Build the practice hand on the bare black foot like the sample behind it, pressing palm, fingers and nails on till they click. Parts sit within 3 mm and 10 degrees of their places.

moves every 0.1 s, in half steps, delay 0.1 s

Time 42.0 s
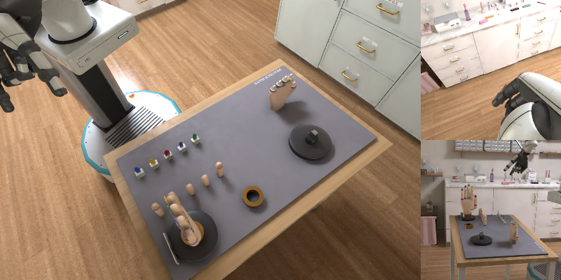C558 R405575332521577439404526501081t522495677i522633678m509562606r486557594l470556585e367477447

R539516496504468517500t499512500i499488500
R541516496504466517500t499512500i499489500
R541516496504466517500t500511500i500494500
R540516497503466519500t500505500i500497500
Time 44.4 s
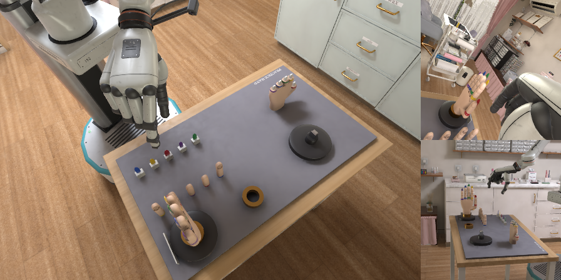C558 R464600327499596470500470404055t521514677i521619678m509562605r486557594l470556585e395483426

R547520478496468520500
R546520476496470520500
R545522479494470521500
R547522478493468519500
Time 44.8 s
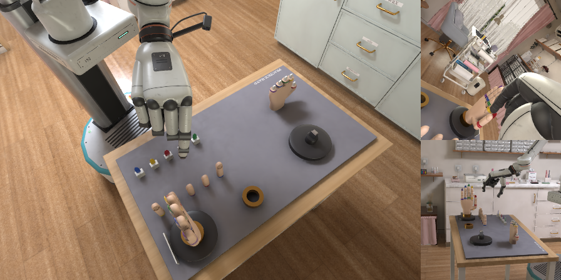C558 R476606322489593466531471410055t521514677i521619678m509562605r486557594l470556585e404488419

R547522478493468519500
R545520479493470519500
R545520479492470518500
R545520479490468519500
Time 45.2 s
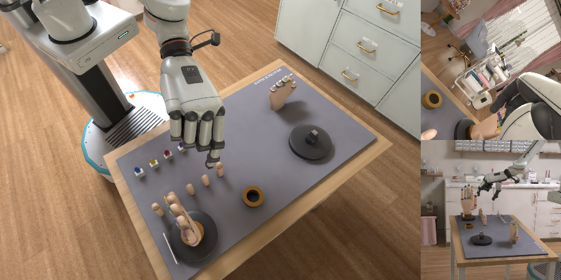C558 R486611317482589458556473421055t521514677i521619678m509562605r486557594l470556585e411494414

R545522479490468519500
R545522479490470519500
R545522479490470519500
R547522478490468519500
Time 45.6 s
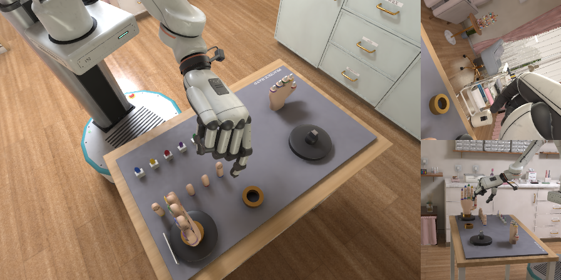C558 R497616311479582447577480439055t521514677i521619678m509562605r486557594l470556585e418501409

R544522477490470519500
R543522479489470518500
R545522479487470519500
R545522479487470519500
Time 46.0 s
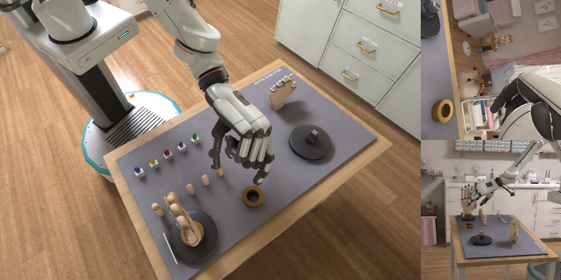C558 R506620307479575437589489457055t521514677i521619678m509562605r486557594l470556585e422506406

R543524479488472516500
R537528481488474516500
R527528485491480511500
R515524492495488504500
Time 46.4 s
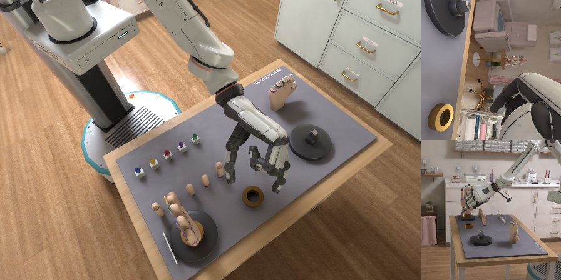C558 R516627302483565426597500477055t521514677i521619678m509562605r486557594l470556585e429517401

R505514496497494500500
R500504497499498498500
hold
hold
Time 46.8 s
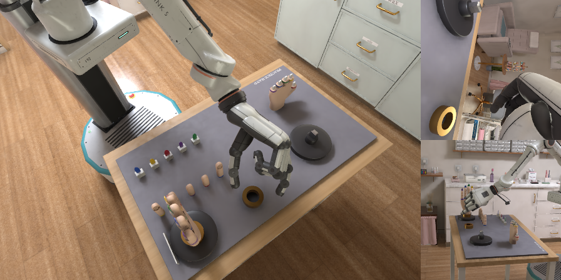C558 R517629301484564425598500480055t521514677i521619678m509562605r486557594l470556585e430519400

hold
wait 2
R496496501
hold
R497496500
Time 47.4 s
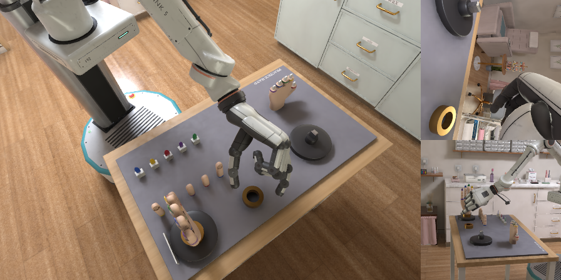C558 R516629301484564425598500480055t521514677i521619678m509562605r486557594l470556585e429518400

hold
hold
R497526508t500504500i500496500
R496552517500502500500t500505500i500495500
R496566514t500505500i500495500
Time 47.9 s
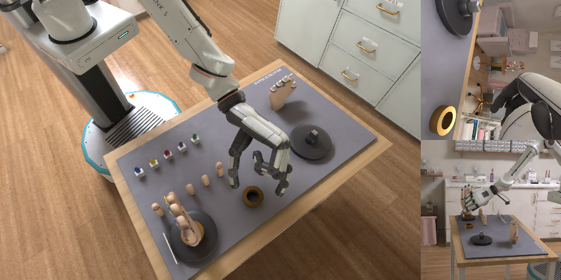C558 R516631301484565425598500479054t521515677i521619678m509562605r486557594l470556585e430519400

R498562504t500504500i500495500
R497560500t500504500i500495500
R497554500t500504500i500495500
R497544503t500504500i500495500
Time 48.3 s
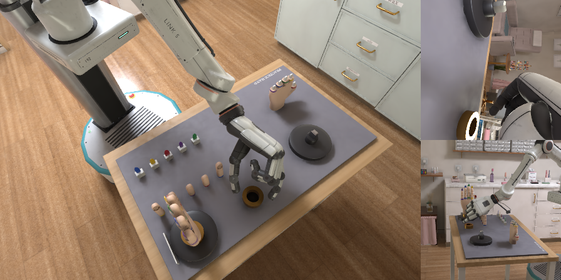C558 R516645303483564425598500478045t521521677i521612678m509562605r486557594l470556585e434528398

R498528501t500504500i500495500
R498512501t500504500i500495500
Rt500504500i500495500
Rt500505500i500495500
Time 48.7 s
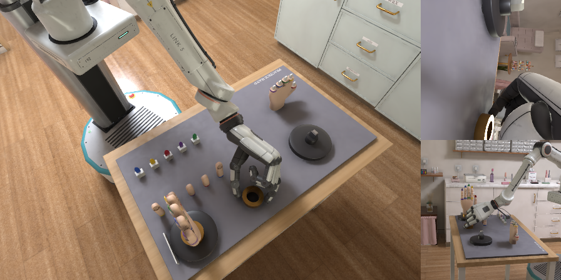C558 R516653303483564425598500479037t521525677i522606678m509562605r486557594l470556585e436533397

Rt500505500i500495500
Rt500505500i500495500
Rt500505499i500494499m500500499r500500499l500500499
Rt501512498i501487497m500500496r500500496l500500496
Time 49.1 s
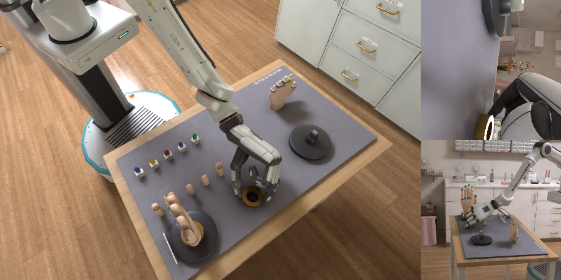C558 R516653303484564425598500479032t521529677i522603678m509562605r486557594l470556585e436532397

Rt501518496i502481495m500500495l501500496
R498496501i502482496m500500495r500500496l501501496
R498486501t501519496i502481496m500500496r500500496l501501496
R503472503m500500496r500500496
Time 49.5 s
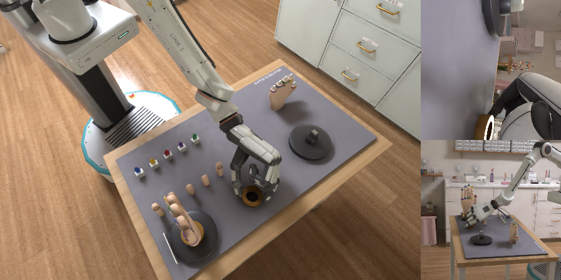C558 R516652303484564425598500479030t522530676i522601678m509562599r486557588l470557579e436532397

R515458514498500501500m500500496r500501496l500501497
R533452529497500503500m500500496r499501496l500501497
R556456549496500501500m500500496r499501496l500501497
R571464563496500501500m500500496r499501496l500501497
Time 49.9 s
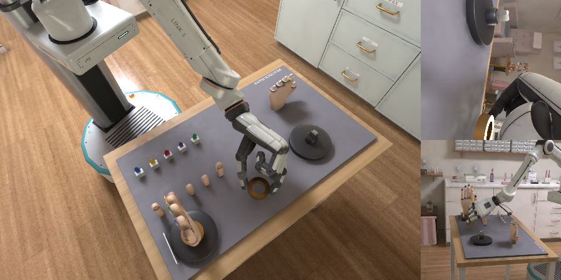C558 R521644308483563424598500479029t522531676i521601678m509562594r486558584l470558576e436528400

R579472572495500504500
R583472571m500501497r500502498l500501498
R583472571
R578468568m500502498r500502499
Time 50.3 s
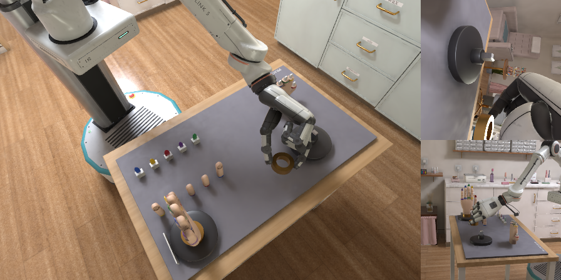C558 R541637325482561423598502478030t522531676i521601678m509563589r486559580l469559573e444531412

R579468569503500497500
R580470568506500498500
R571480560506500498500
R558492551505498496500
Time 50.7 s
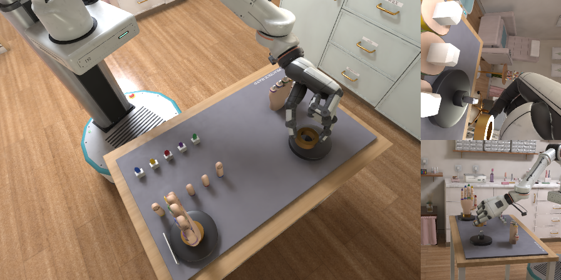C558 R557632338482564425598502478030t522531676i521601678m509564589r486560580l469559572e448536418

R535504531505498496500
R515512514
hold
R499500498
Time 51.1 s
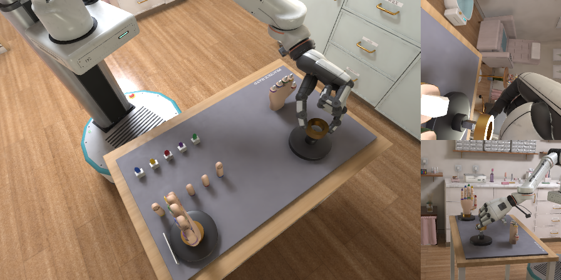C558 R564634344483566427598501478030t522531676i521601678m509564588r486560580l469559572e452543421

hold
hold
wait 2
R496498501
R494498505 B503499500
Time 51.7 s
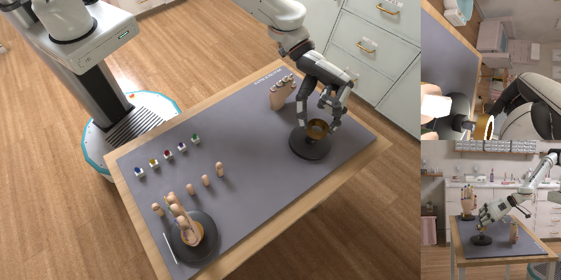C558 R564634344483566427598501479030t522531676i521601678m509564588r486560580l469559572e452543421

R491496511 B506498500
R489496512 B508497500
R486498517 B510497500
R483498523 B512496500
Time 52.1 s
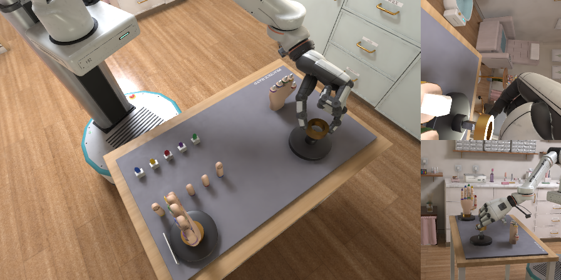C558 R564633344484566426598501479030t522531676i521601678m509564588r486560580l469559572e452540420

R483496523 B513496500
R480498523 B513495500
R483496523 B513495500
R482498521 B513496500
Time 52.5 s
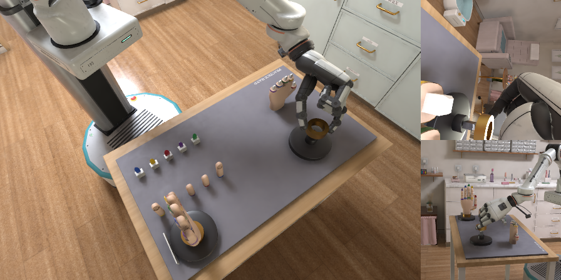C558 R564633345484566426598500479030t522531676i521601678m509564588r486560580l469559572e455534417

R485498519 B512497500
R486498517 B510497500
R489496515 B508497500
R491496508 B505498500
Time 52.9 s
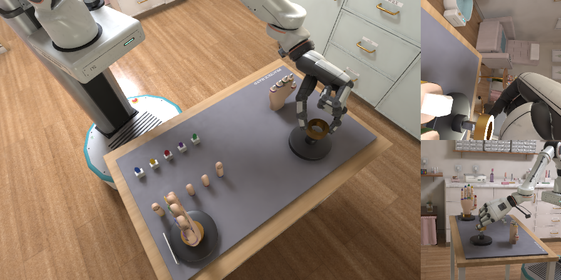C558 R564634344484566426598501479030t522531676i521601678m509564588r486560580l469559572e456532415

R493498504t500518497r499501499 B503499500
hold
hold
hold
